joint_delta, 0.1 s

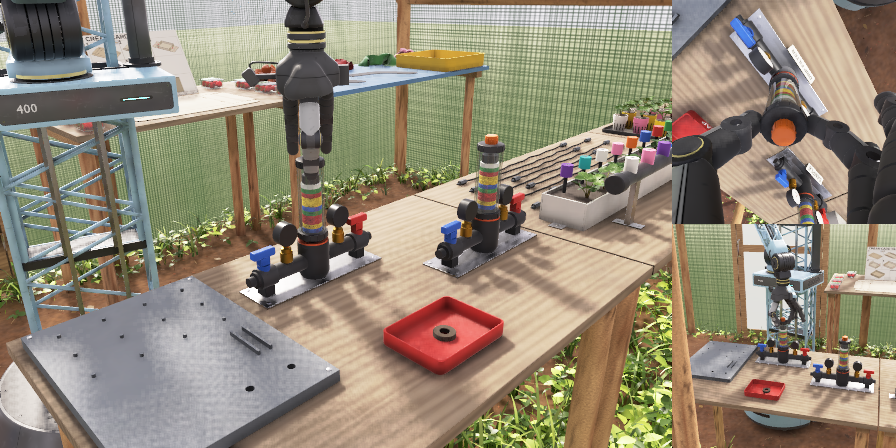R joints -4 40 41 107 -35 47 -94, 588 356 198, 0 0 -100, -92 39 0, 41, tips 0 -33 176, 30 98 175, 0 31 178, -30 99 175. Torso joints 522. Camera 1447 -19 459, -83 41 -37, 45 89 -2

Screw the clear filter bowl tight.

R458480441500553482703485t500519495i500497501m500473491r500499500
